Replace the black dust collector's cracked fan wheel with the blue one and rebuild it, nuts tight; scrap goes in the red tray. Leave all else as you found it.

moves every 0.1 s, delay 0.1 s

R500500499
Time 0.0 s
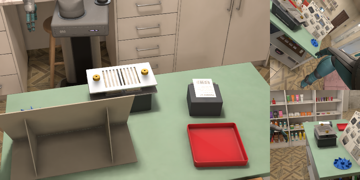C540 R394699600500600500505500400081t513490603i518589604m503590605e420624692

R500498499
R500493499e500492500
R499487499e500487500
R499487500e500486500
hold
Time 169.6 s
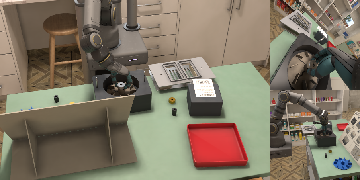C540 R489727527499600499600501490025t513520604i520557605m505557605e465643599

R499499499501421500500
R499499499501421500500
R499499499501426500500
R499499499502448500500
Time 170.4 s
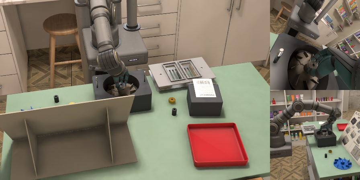C540 R489727527500600500543500590025t513520604i520557605m505557605e468661577

Rt500518495i499490497m500493498
Rt500509498i499495499m500496499
R500499500500502500500t501500500i499500500m499499500
R500499500500509500500t500499500i499501500m500501500
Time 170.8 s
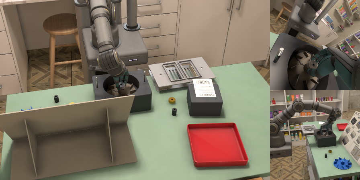C540 R489727527500600500543500590026t513520604i520558605m505558605e468661577

R500499500500520500500t500499500i500501500m500501500
R499500500500536500500t500498500i500502500m500502500
R499500500500554500500t500497500i500503500m500503500
R499500500500568500500t500494500i500506500m500506500
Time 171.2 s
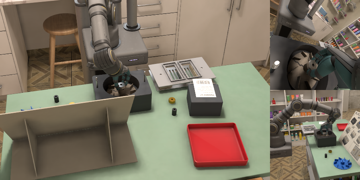C540 R489727527500600499563500577030t513517604i520560606m505560605e466659579

R499499500500575499500t500496500m500504500
R499499500500578499500t500498500
R499499500500579499500
R499499500500580499500
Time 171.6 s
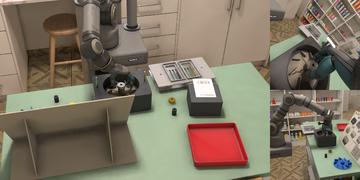C540 R489727527500600499600501508039t512513604i520565606m505564605e463648591

R498499500500580500500
R498499501500572500500
R498499501499559499500m501501500
R499499500499548500500
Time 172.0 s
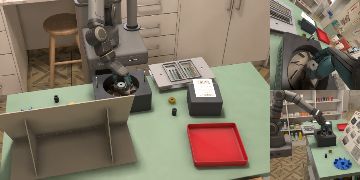C540 R489727527499600501572501431039t512513604i520565606m505565605e466639608

R499500500499541500500
R500499500499537500500
R501499499499533500500
R501498499499531499500
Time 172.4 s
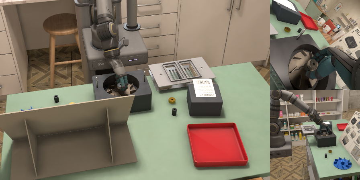C540 R489727528499600501539501408040t512513604i520565606m506565605e469637615

R501499499499529499500
R500499498499529499500
R500499498499529500500
R499499498499538500500
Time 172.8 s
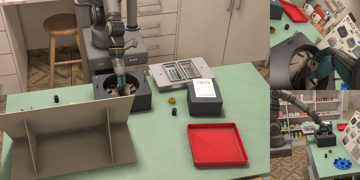C540 R489727528500600501503501400040t512513604i520565606m506565605e470637617

R499499498499550501500
R499498497499561501500
R499498497498570501500
R499498498498575501500
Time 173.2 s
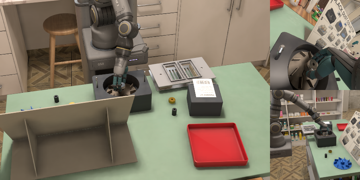C540 R489727528500600501452501412040t512513604i520565606m506565605e474638614

R499499500499578501500
R500500501500579501500
R501501501501580500500
R501501501501580500500
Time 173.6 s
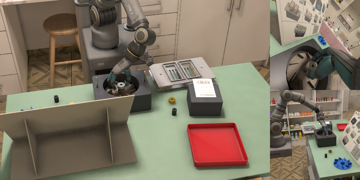C540 R489727527500600499402500478040t513513604i520565606m506565605e482644601

R501501501501579500500
R501501501501568500500
R500501501501545500500
hold
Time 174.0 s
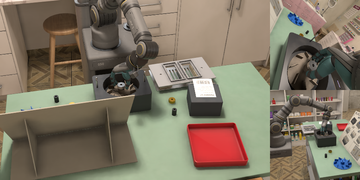C540 R489727527499600499417500556040t513513604i520565606m506565605e488655587

hold
hold
hold
Rt500502500i500497500m500498500
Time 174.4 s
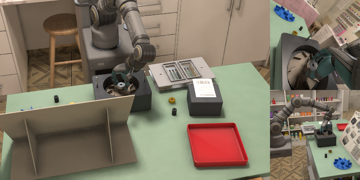C540 R489727527500600500425500566040t513513604i520565606m506565605e488658584

R500500500500499499500t500508500i500491500m500492500
R500499500500498499500t500502500i500498500m500499500
R500499500500495500500t501511499i499495499m499495499
R500499500500488500500t500503500i500495500m500496500
R499500500500478500500t500499500m500495500
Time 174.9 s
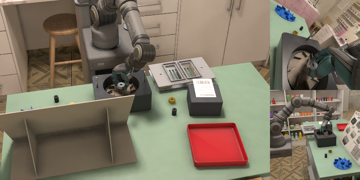C540 R489727527500600500424500565031t513518604i520560606m506561605e488658584

R499500500500460500500t500501500i500499500m500501500
R499500499500442500500t500511498i499496499m500497499
R500499499500429500500t501522494i499493497m500493497
R500498500500423500500t502526492i499489497m499489496
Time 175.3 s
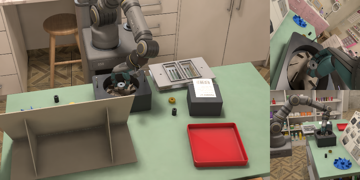C540 R489727527500600500406500534028t513518605i520558606m505559605e488653589

R500498501500421501500t502524492
R499498501500420501500t502525492i499489497m500489496
R499498501500420501500m500489496
R499499501500422500500
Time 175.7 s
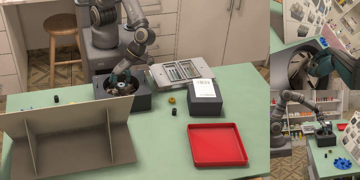C540 R489727527500600500412500452025t514520604i520557605m505558605e481642604

R499498501500434500500i498489497
R499499501499447500500
R499499501499458500500
R499499500499463500500
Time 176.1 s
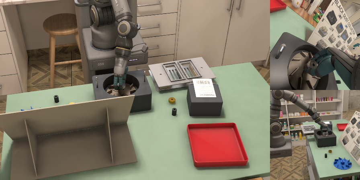C540 R489727527500600501470501405024t514521605i520558605m505558605e473638615

R499499500500466500500
R499499500500469500500t500523492i498487496
R498499499499471500500
R498499499499472500500
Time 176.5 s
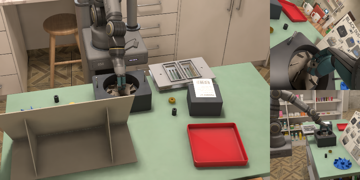C540 R489727528499600501509501400024t514522604i520558606m505559605e470637617

R498499499499472499500
R499499499500472499500
R499499499500464499500
R499499499500451499500
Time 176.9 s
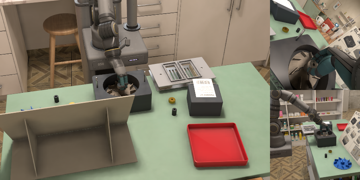C540 R489727528499600500539501408024t514522604i520559605m505559605e469637616

R499499498500437499500
R499498498500428498500
R500499499500423498500
R500499499500421498500
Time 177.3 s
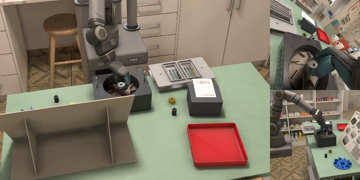C540 R489727528498600500584502446024t514521604i520558605m505559605e467640606

R499499499501421499500
R499499499501421499500
R499499499501420500500t499524492
R499499499501420500500
